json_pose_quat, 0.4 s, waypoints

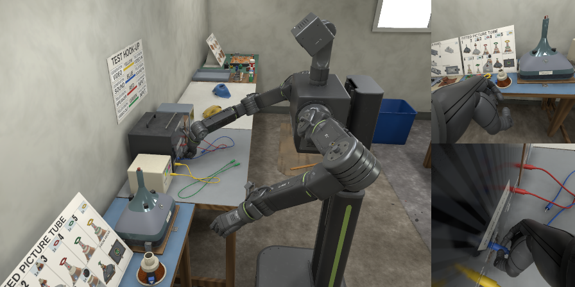R 638 -221 42, 53 48 -70, 0 -82 -57, 2, tips 15 28 91, 15 48 94, 5 38 53, -8 36 47, -19 35 43. L 354 371 163, 23 -40 -88, -87 -50 0, 8, tips 15 -25 91, 15 -54 92, 5 -36 62, -9 -34 55, -18 -32 50. Base. Camera 257 1160 911, 13 -87 -48, -99 -14 -1
{"right": {"position": [0.638, -0.221, 0.042], "rotation": [0.287, -0.917, 0.082, -0.262], "gripper": 0.002, "thumb": [0.015, 0.028, 0.091], "index": [0.015, 0.048, 0.094], "middle": [0.005, 0.038, 0.053], "ring": [-0.008, 0.036, 0.047], "little": [-0.019, 0.035, 0.043]}, "left": {"position": [0.354, 0.371, 0.163], "rotation": [0.120, 0.840, -0.487, 0.208], "gripper": 0.008, "thumb": [0.015, -0.025, 0.091], "index": [0.015, -0.054, 0.092], "middle": [0.005, -0.036, 0.062], "ring": [-0.009, -0.034, 0.055], "little": [-0.018, -0.032, 0.050]}, "base": [0.000, 0.000, 0.000]}

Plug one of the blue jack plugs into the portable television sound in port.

{"right": {"position": [0.636, -0.222, 0.044], "gripper": 0.008, "thumb": [0.015, 0.024, 0.090], "index": [0.014, 0.055, 0.091], "middle": [0.005, 0.036, 0.061], "ring": [-0.008, 0.033, 0.052], "little": [-0.018, 0.033, 0.049]}, "left": {"position": [0.353, 0.371, 0.163], "rotation": [0.122, 0.842, -0.482, 0.209], "thumb": [0.015, -0.024, 0.091], "index": [0.014, -0.054, 0.092]}, "base": [0.000, 0.001, 0.000]}
